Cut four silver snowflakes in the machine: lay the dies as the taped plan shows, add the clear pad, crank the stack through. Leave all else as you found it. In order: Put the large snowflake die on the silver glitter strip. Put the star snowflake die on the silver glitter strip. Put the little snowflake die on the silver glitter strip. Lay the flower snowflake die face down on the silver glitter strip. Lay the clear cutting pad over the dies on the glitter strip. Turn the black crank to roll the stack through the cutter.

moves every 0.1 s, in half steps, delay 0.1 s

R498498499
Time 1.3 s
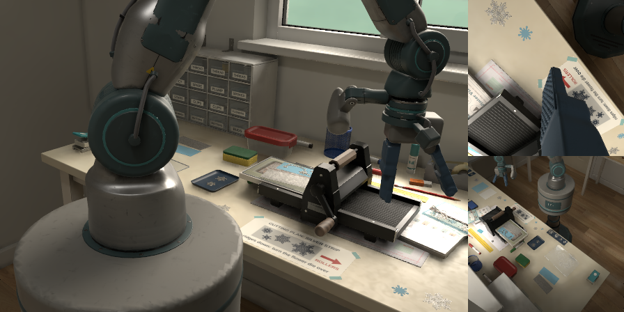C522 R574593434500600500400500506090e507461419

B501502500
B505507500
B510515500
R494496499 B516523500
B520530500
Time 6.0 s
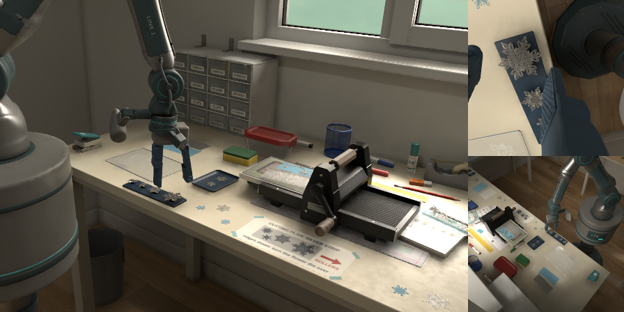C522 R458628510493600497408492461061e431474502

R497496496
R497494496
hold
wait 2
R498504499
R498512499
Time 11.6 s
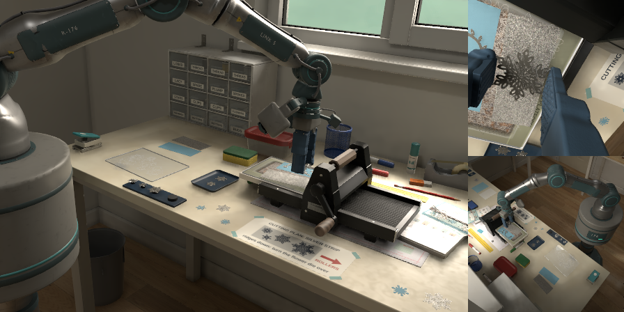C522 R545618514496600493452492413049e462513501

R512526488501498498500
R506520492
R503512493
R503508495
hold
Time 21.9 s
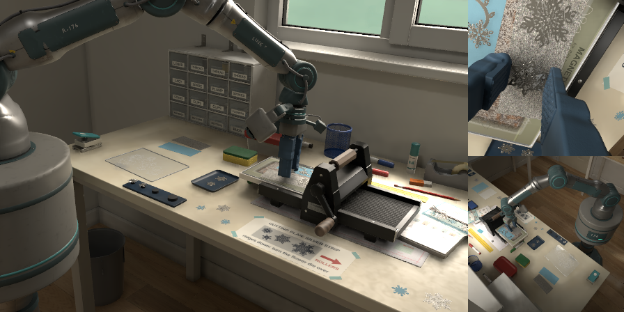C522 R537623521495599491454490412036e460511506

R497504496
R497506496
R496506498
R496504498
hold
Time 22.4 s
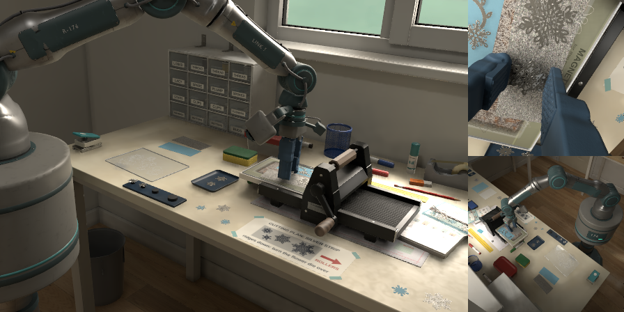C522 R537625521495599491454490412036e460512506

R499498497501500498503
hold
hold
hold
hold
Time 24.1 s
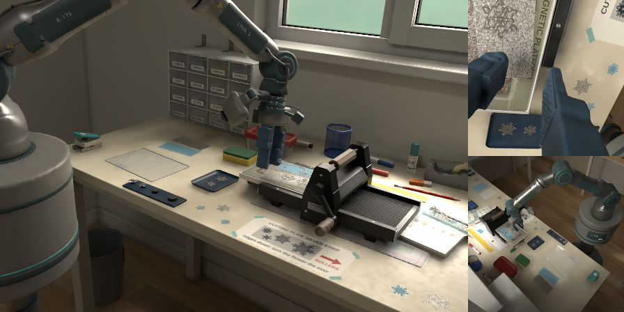C522 R520617521490597478436477427039e452499510

R383482500463534494500
R383488500463530489500
R383494500462528487500
R383500500461524484500
R385506499460518481500
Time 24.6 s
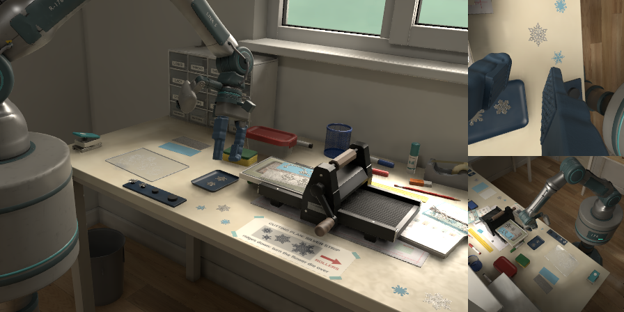C522 R492614522488587452416466458036e440490520

R385512499460512477497
R387516500461506475500
R389522501461498470500
R392526500463492467500
R394530501465486466500
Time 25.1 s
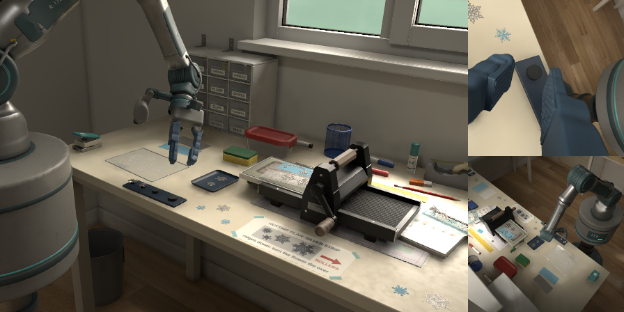C522 R464618522501568426406475476033e429491538

R402532500470482466500
R425534500478482472500
R449536500487486481500
R476530500495492491500
R490522498
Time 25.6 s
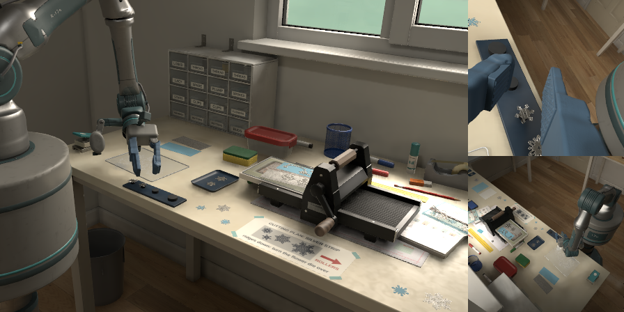C522 R443626523528545415406494466033e415504560

hold
hold
hold
R499506502500500500497
R499514502499500502496
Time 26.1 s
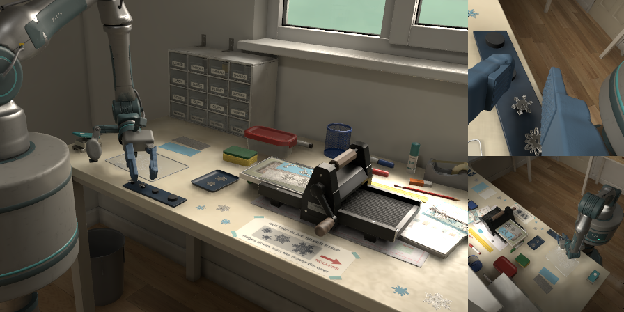C522 R442629523529544415407495465033e414507562

R501522503
R502522501500500500500
R500518500
R500512500500500500496
R500506500
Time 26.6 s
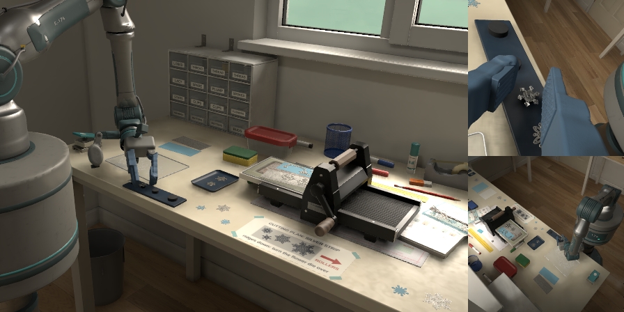C522 R442634524529544415407494465029e416512564

R501502498
hold
R499500497501500498494
hold
R498500499
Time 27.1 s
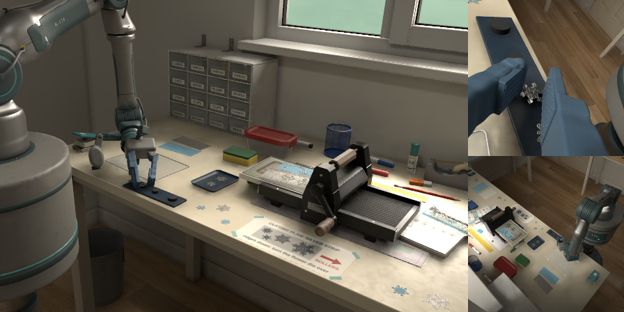C522 R443635524529544415407494465020e416513565

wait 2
R499496497
R499490497
R499480497
R501472498502498501500
R512472499502496501500
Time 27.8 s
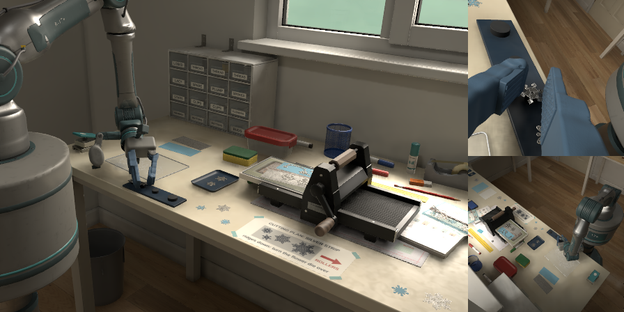C522 R443634524529544415407494465020e416512564

R529472498504494500500
R555464495506488501500
R580452494509482500500
R596446492510478498500
R602446495511476496500
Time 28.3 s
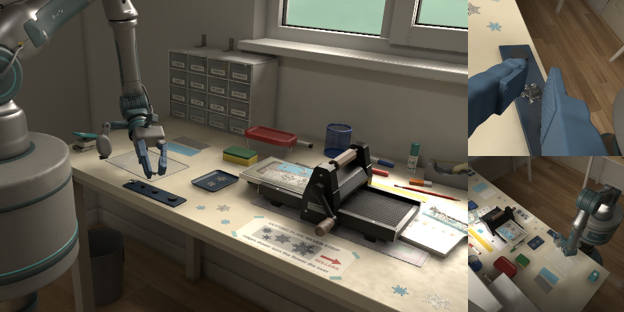C522 R453626524536548420410495457020e418502556

R604448496508476497500
R605452497506476496500
R611460495504474495500
R618468494503470495500
R627476493498468495500
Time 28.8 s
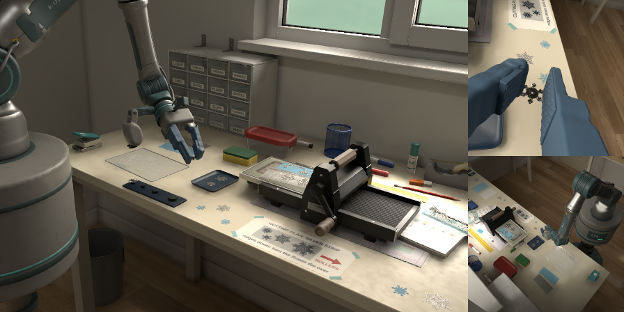C522 R480614523551552432420500440020e425491542

R633486494495466496500
R638498494493466497500
R635510495490466498500
R626518495490468498500
R613524496490470498500
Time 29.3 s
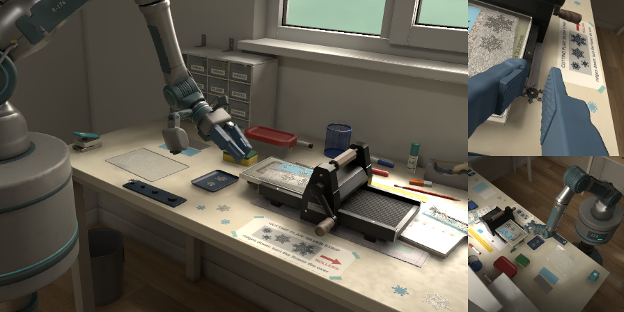C522 R514612521569548446439498421020e437494532

R584526495493476497500
R554528499495484497500
R524522500
R507516499
hold
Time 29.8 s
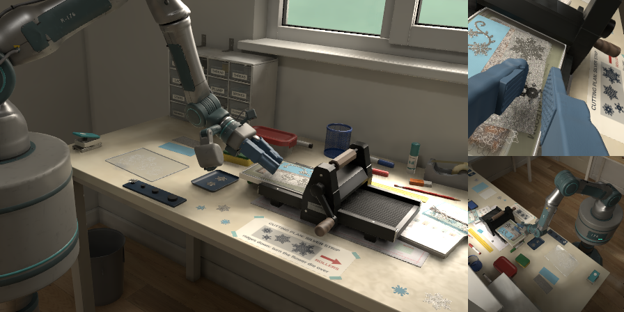C522 R533618521578544455453494412020e447504528

hold
R498498499
hold
hold
hold
R498500499500498500500
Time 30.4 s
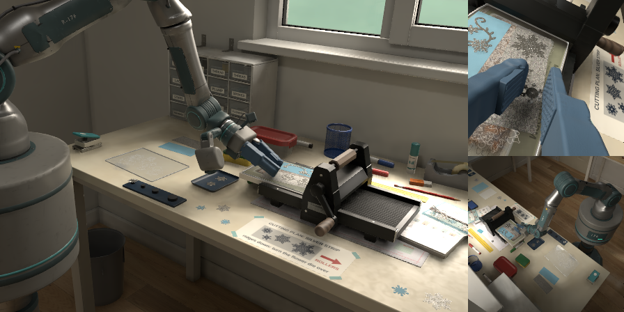C522 R533620521578544455453494412020e447505528

R501502498
R501504498
R503504499
hold
R498500499500498500506
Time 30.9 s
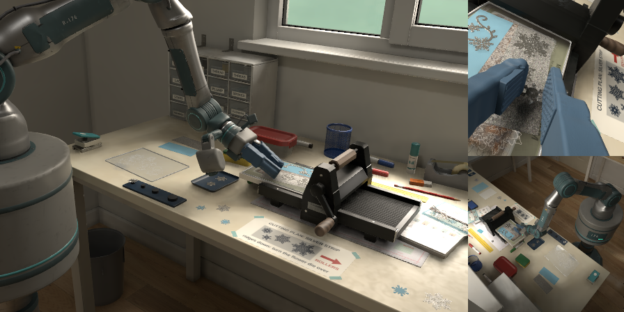C522 R534621521578544456454494412020e448506528

hold
hold
hold
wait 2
R498492499
R499486497
